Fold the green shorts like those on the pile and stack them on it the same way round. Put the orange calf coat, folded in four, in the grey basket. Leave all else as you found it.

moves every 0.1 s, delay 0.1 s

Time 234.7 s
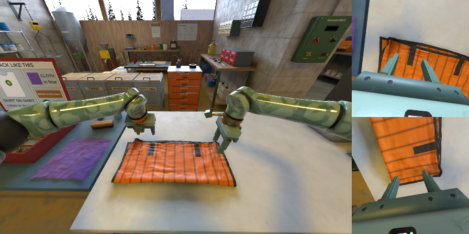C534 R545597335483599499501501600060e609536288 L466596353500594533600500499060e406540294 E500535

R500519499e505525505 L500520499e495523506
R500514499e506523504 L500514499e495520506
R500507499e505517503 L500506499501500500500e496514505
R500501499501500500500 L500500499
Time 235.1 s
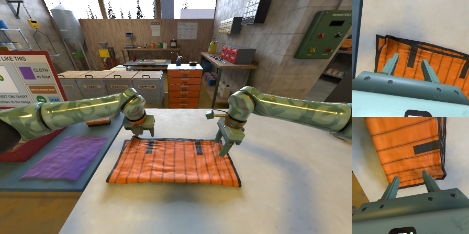C534 R545594331483599500501501600060e611536285 L466594348500594534600500499060e404539292 E500535

R500498499
hold
hold
hold
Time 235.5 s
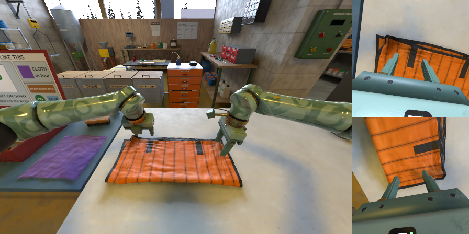C534 R545593330483599500501500600060e611537285 L466592348500594534600500499060e404539292 E500535

R497500496500503501500 L503501501499500500500
R494500491500508501500 L506500501
R490500487501513501500 L510501503498500500500
R487500485501516501500 L513502504497500500500
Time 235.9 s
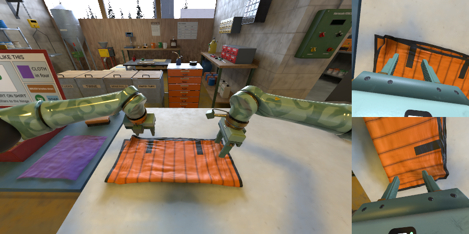C534 R543593328483598502508500600060e612537285 L468593348500594533600500499060e405539293 E500535

R486500483501517501500 L514502504497500500500
R487500483500518502500 L515502504497500500500
R487500483501518502500 L514502504497500500500
R487501484501518502500 L513502504497500500500
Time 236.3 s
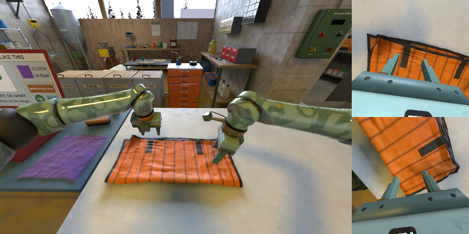C534 R537593320482598508536499593060e612539284 L474594351500596528600500499060e413540297 E500535

R486501485501518501500 L513502503497499500500
R486501485500518501503 L513502503497500500503
R487501486500518502500 L512503503497500499500
R487501487501518502500 L511503503497500499500
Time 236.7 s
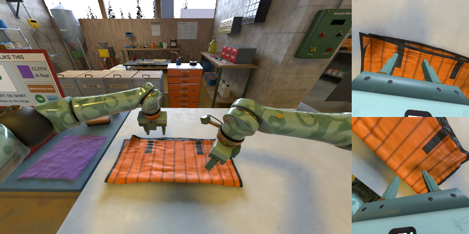C534 R532594315483598513556499583060e611541285 L479595352500597524600501499063e418540298 E500535

R488501489501518501500 L511503502497500500500
R487501490501518501500 L511503502497500500500
R488502491501518502500 L511503501497500500500
R488502492501518502500 L510503500497500500500
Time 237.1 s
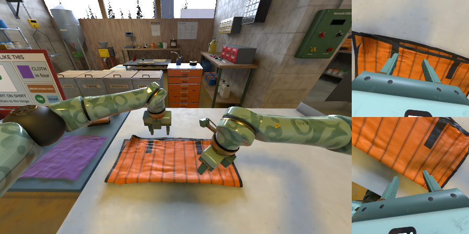C534 R527594310486597519578499563063e606543289 L484597354500598519600500500063e426541300 E500535

R488502493500518501500 L509503500497500500500
R488502495500518501500 L509504500497500500500
R486502497501518501500 L510504500497500500500
R484503498502517501500 L511505499498500500500
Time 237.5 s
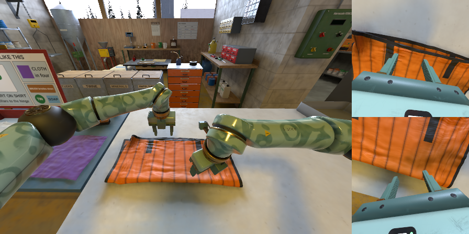C534 R522595308489597522590500543063e602544292 L488598354500599515600500500063e430541301 E500535

R478506499502516501500 L513507499498500500500
R473511501502514501500 L516510499
R471515501502513501500 L517513499499500500500
R472517501502513500500 L515514498499500500500
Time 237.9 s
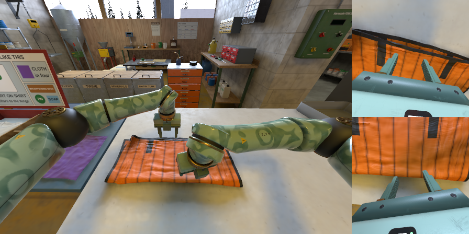C534 R511600308494596527598500520063e587547298 L494603354500599512600500500063e438544302 E500535

R473518500502513500500e465502509 L512514496
R475519500502512501500e467496507 L510514496499500499500
R480516500502509501500e474495505 L508512496
R486512500501506501500e481500503 L505509497
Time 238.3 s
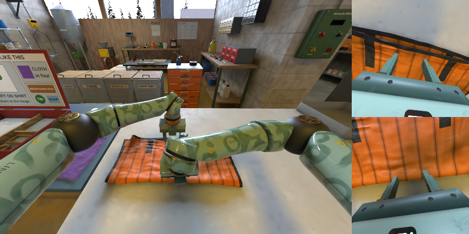C534 R502607309499596530600500504063e576548301 L499608353500599510600500500063e442547302 E500535

R493506500501503500500 L502504498
hold
hold
hold
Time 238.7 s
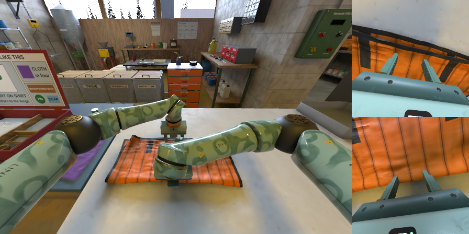C534 R499610309500595531600500500063e570548302 L499610352500599510600500500063e442548302 E500535

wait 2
R500500502 L500500500
R500501504 L500501501499500501500
R501502506501501500500 L501503502
R501503507 L501504502
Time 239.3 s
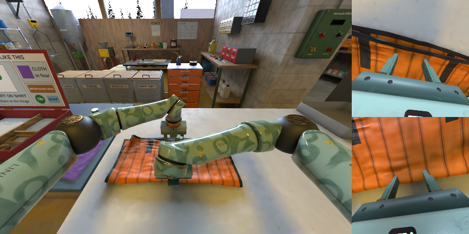C534 R499610310500595531600500500063e571548302 L499610352500600510600500500063e444548301 E500535

R501504508 L500505502
R500504508501500500500e501498500 L500504502499500500500
R500503506e500494500 L501503502
R500501504e500493500 L501502501
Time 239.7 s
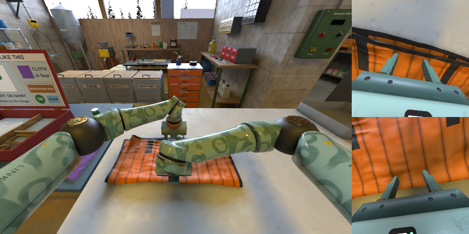C534 R500612313500595532600500499063e571548302 L500612353500600509600500500063e445549301 E500535

Re500496500
hold
R500500500
hold
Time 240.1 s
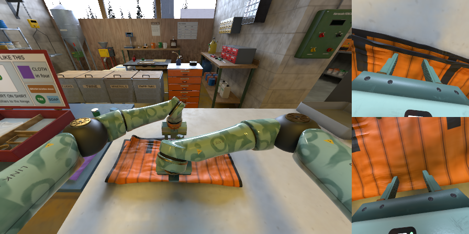C534 R499612315500595532600500499063e570547302 L500613354500600508600500500063e447550301 E500535

hold
R500501499 L500501500
R500502500 L500502499
R500503500 L500504499
R500503500 L500504499
R500503500 L500504499
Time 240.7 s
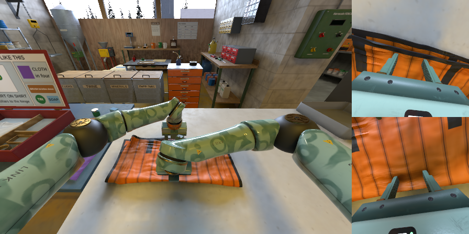C534 R499613315500595532600500499063e570547302 L500614354500600509600500500063e447551301 E500535

L500504499
hold
R501503500
hold
R500502500500500500496 L500503499499500500496
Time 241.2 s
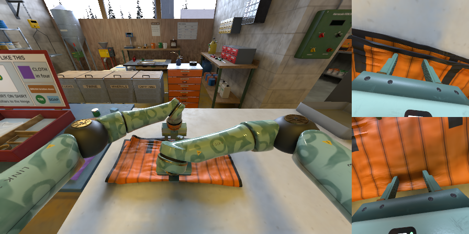C534 R499614315500595532600500499063e571548302 L500615354500600509600500500063e447551301 E500535

hold
hold
R501503500500500500500
R501503500500500500495 L500503499500500500495
hold
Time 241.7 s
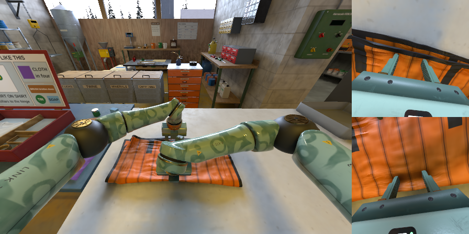C534 R499614315500595533600500499059e571548302 L500615354500600508600500500060e447551301 E500535

R500502500500500500495 L499503499500500500495
hold
R500503500500500500497 L499504499499500500497
hold
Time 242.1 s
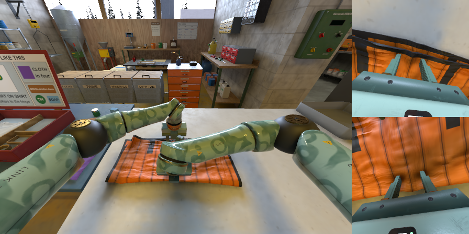C534 R499614315500594533600501499047e571548302 L500615354500600509600500499048e446551301 E500535

R500502500499500500497 L500503500500500501497
hold
R501503500500500500495 L500504500500500500495
hold
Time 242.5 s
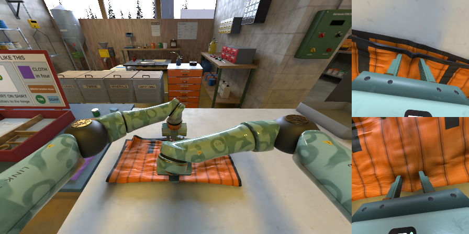C534 R499614315500595533600501499040e571548302 L500615354500600509600501499041e447551301 E500535

R500503500500500499497 L499503499499500500497
hold
R500503500499500500497 L499504500500499500497
hold
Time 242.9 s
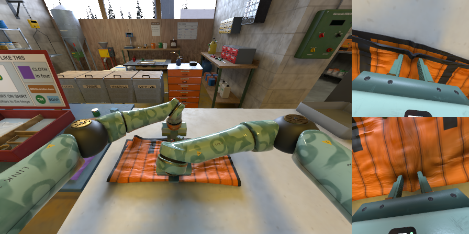C534 R499614315500594533600500499037e570548302 L500615354500600508600500499038e446551301 E500535

R501502500500500500495 L500503500500500500494
R501503500
R501503500500500500494 L500504499500500500494
hold
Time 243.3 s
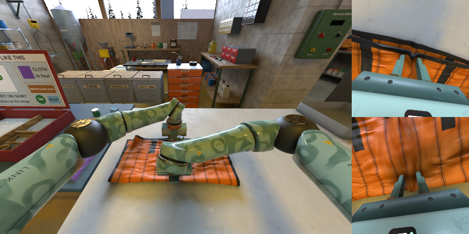C534 R499614315500594533600501499025e571548302 L500615354500600509600500499026e446551301 E500535

R500503500499500500495 L500504500499500500494
hold
R500503500499500499490 L499503500500500501490
R501503500500500499490 L499503500500500501490
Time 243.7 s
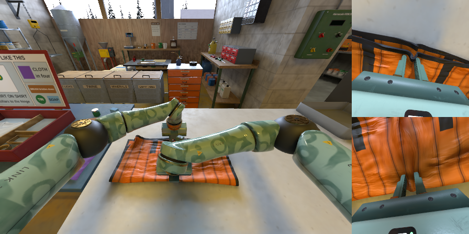C534 R499614315499594533600501499021e571548302 L500615354500600508600500499022e447551302 E500535

R501503500500500500493 L499504500500500500493
R501503500500500500493 L500504500500500500493
R501503500499500500494 L500504500500500500495
R501503500499500500494 L499504500500500500495
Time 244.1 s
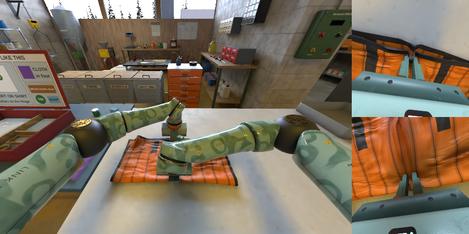C534 R499614315500594533600501499011e571548302 L500615354500600509600500499009e447551302 E500535

R501503500499500500495 L499504500500500500495
hold
R501503500500500499500
hold
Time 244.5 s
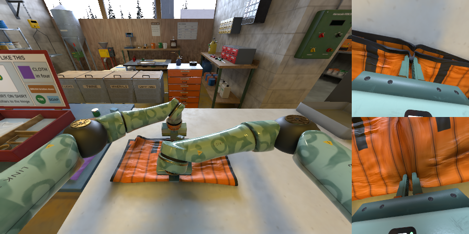C534 R499614315499595533600501499011e571548302 L500615354500600509600500499009e446551302 E500535

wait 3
R501501499 L500501500
R501495499e500494498 L500494500e503491498
R501486499e500485494 L500486500e506480494
R500477499e500478492 L500476499e508472492
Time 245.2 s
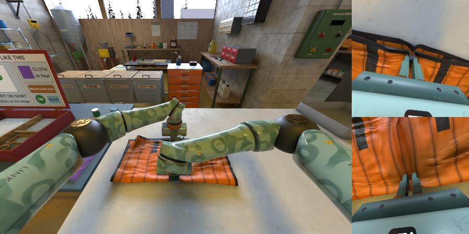C534 R500613315500594533600500499010e571547302 L500614354500600508600500499009e446550301 E500535

R500471498501500500500e500474492 L500470498e507470491
R500474499e500476492 L500473499e507473492
R500479500e500479492 L500480500e508478492
R500482500e500482493 L500483500e509481492
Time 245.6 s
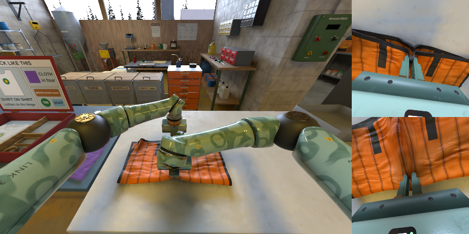C534 R500611319500594534600500499009e571546303 L500612358500600509600500499009e449547302 E500535

R500482499e500482493 L500482499e509481492
R500481499e500481493 L500480499e509480491
R500481499e500480493 L500481499e510480491
R500481499e500480493 L500481500e512481491
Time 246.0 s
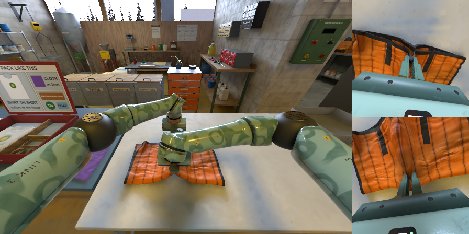C534 R500612323500594533600500499009e571545304 L500613362500600509600500499009e454546302 E500535

R500481500e500481493 L500482500e513482490
R500485500499500500500e499483493 L500486499e516484489
Re499490495 Le512491493
hold
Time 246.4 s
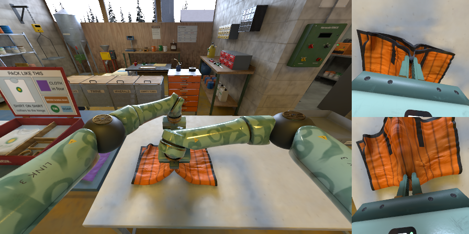C534 R499614327500594533600500499009e571548305 L500615366500600509600500499009e459549302 E500535

hold
hold
L500498500500500500500
hold
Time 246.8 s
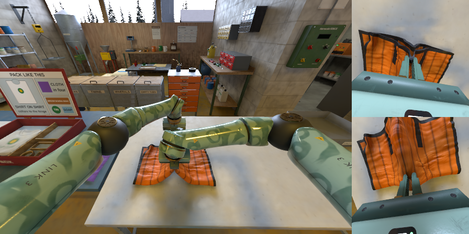C534 R500615327500595532600500499009e570548305 L500616366500600509600500499009e460550302 E500535

hold
hold
hold
hold
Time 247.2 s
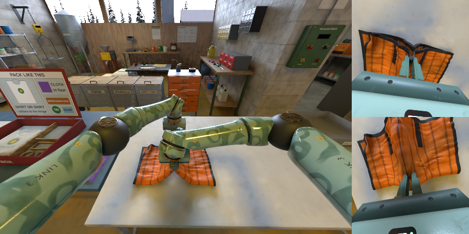C534 R500615327500595532600500499009e571548305 L500616366500600509600500499009e461550302 E500535

R500494499 L500493499
R500488499500499500500 L500487499500499500500
R500481499 L500480499
R500477499501498500500 L500476499500498500500
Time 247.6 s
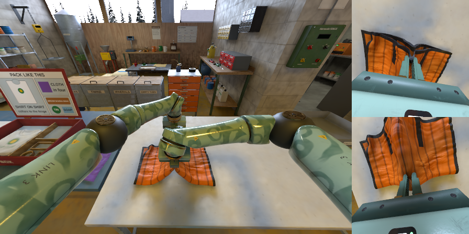C534 R499611327500595533600500500009e571546305 L500612366500600508600500500009e459547302 E500535

R501475499 L499473499
R501474499501498500500 L499473499499498500500
R501474499500498499500 L499473499499498499500
R501474499500498499500 L500473499500498500500
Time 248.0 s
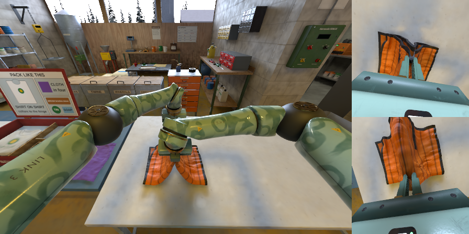C534 R500602327499594534600500503009e572541305 L499603366500600508600500503009e458542303 E500535

R501474499501497500500 L498473499500498500500
R502474499501497500500 L498473499499497500500
R502474500 L498473500
R502474500501498500500 L499474499500497500500
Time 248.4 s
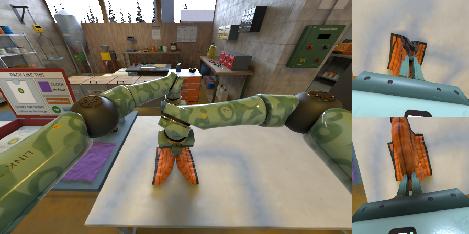C534 R501591327498594535600500506009e574534304 L499592366500600507600500506009e457536303 E500535

R503475500501497499500 L498474499500497499500
R503476499501496499500 L497475499500496499500
R503480501503493499500 L497479500501493499500
R503485502504490498500 L497484501503490498500
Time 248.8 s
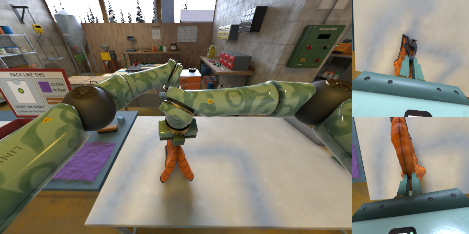C534 R502581327496593537599499512009e576526303 L498581366500600508599499512009e457529302 E500535

R504487503504489498500 L496487501503489498500
R505488503504489498500 L494487501503489497500
R506488504505489498500 L494487501503489497500
R507488505505489498500 L494488502504489497500
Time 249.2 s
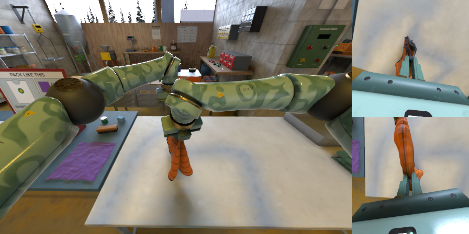C534 R503576329493591541597496526009e579524301 L496576367502599512597495525009e452527302 E500535

R508489507505489497500 L493489502504488497500
R508489508504489497500 L492489502503488497500
R508489509504489498500 L492489502503489498500
R508489509505489498500 L492489502503489498500
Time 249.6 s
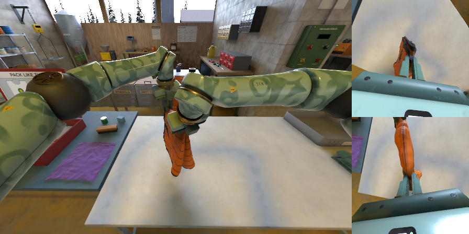C534 R507571332489588546590490542009e585521299 L493571368504598518590489542009e445523302 E500535

R509490509505489498500 L492489502503489497500
R509490510505489498500 L491490502503489497500
R508490511504489498500 L491490502504489497500
R508491511504489497500 L492490503504489498500
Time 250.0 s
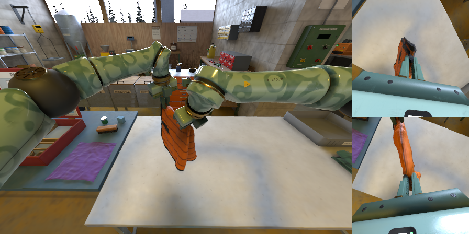C534 R510568336484586549583485553009e590520297 L490568369505597522583484553009e440522302 E500535

R507491511505489497500 L492491503503489498500
R507491511505489498500 L493492502503489498500
R506492512505489498500 L493492503503489497500
R505492512505490498500 L494492503504489497500
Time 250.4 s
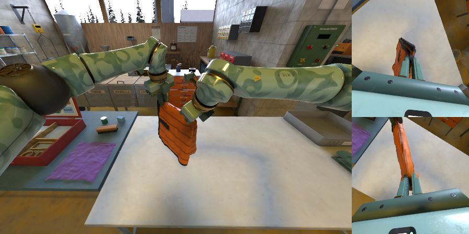C534 R513564342478582552572477566009e595521295 L486564370505596528572477565009e435520301 E500535

R504492511505490496500 L495492504505489497500
R504492512505491495500 L496492504506490496500
R505493513506492494500 L496493505506491495500
R504493514507492494500 L496494506506491494500
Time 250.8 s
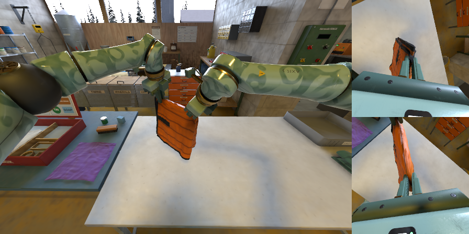C534 R515561348476580555561468572009e597520294 L485561372506593536561468573009e431520301 E500535

R504493516507491494500 L496494507507491494500
R504492517506491494500 L497493508507491495500
R504492518506492494500 L497493508507491495500
R504493518507492494500 L497493509507491494500
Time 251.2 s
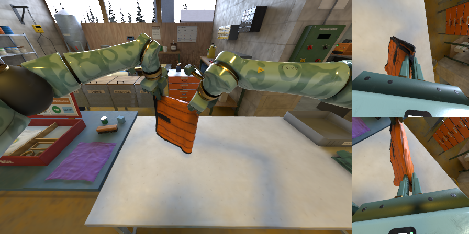C534 R516559354476577559550458576009e597520294 L484559375508589544550458576008e428520300 E500535

R503494520507492494500 L497494509507492494500
R503494521506492494500 L497494510506492495500
R503494522506492494500 L497494511506491495500
R503494523507491494500 L497493511507491494500
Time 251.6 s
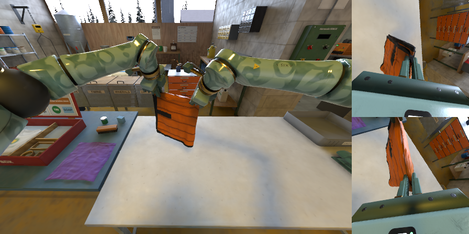C534 R518556363475574563538448576009e596520294 L483557379510584553538448577008e426522300 E500535

R503494524507491494500 L497494511507491494500
R503493524507492494500 L497494511507491494500
R503494525507492494500 L497494512507491495500
R502495526506492494500 L497494512507491495500
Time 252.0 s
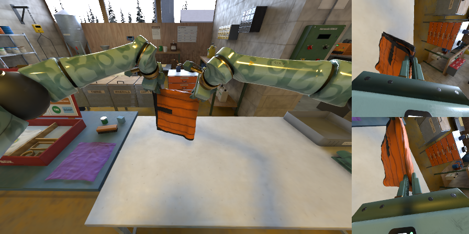C534 R519554373473569567524438575009e594520295 L482554384510578562523438575008e425523300 E500535

R502495526506492495500 L497495512506491495500
R501495526506492495500 L497495512506492495500
R502495525507492494500 L498495512506492495500
R501495524506493494500 L498496511507492495500
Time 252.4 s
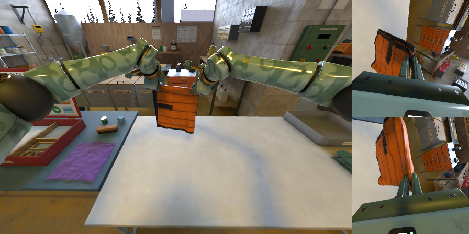C534 R519552385469566569508430571009e589523298 L481552390507571570508430571008e426525301 E500535

R501496520505495496500 L498497509506493496500
R501497515504496497500 L499497507504495497500
R501498508
hold
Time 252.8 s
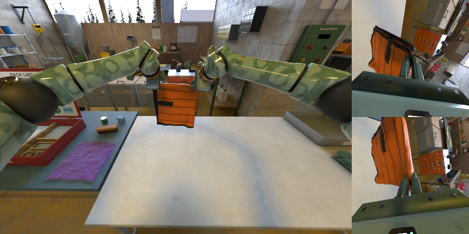C534 R519551392468563570501426567009e586524299 L481552393506567574501426567008e427526301 E500535

hold
hold
hold
L499499499
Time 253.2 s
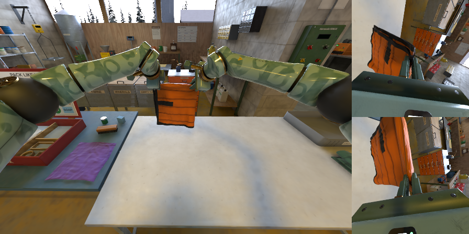C534 R519551392468563571501426567009e585524300 L481552393506567574501426567008e427526302 E500535

R501499499
hold
hold
hold
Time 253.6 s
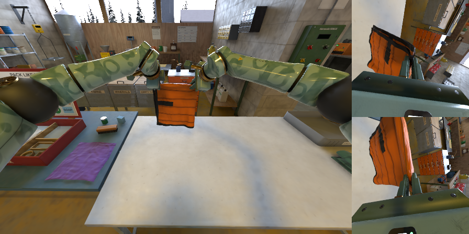C534 R519551392468563571501426567009e585524300 L481552393506567574501426567008e427526302 E500535

hold
hold
hold
hold
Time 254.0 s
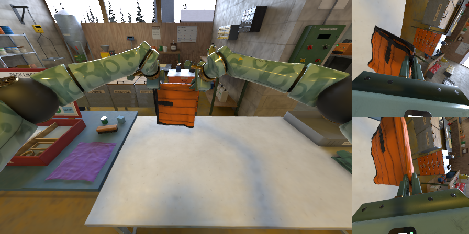C534 R519551392468563571501426567009e585524300 L480552393506567574501426567008e427526302 E500535

hold
hold
hold
hold
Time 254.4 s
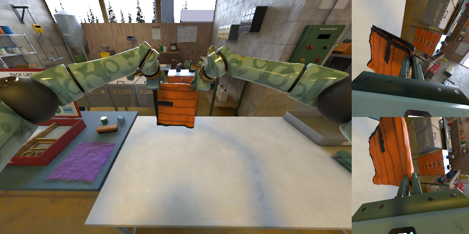C534 R519551392468563571501426567009e585524300 L480552393506567574501426567008e427526302 E500535

hold
hold
hold
hold
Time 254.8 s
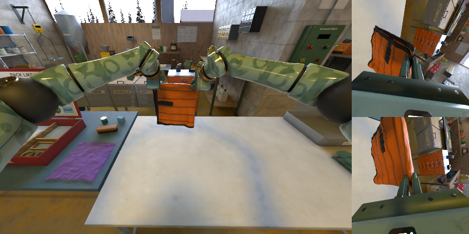C534 R519551392468563571501426567009e585524300 L480552393506567574501426567008e427526302 E500535

hold
hold
hold
hold
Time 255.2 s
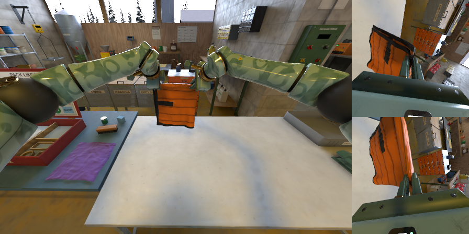C534 R519551392468563571501426567009e585524300 L480552393506567574501426567008e427526302 E500535

hold
hold
hold
hold
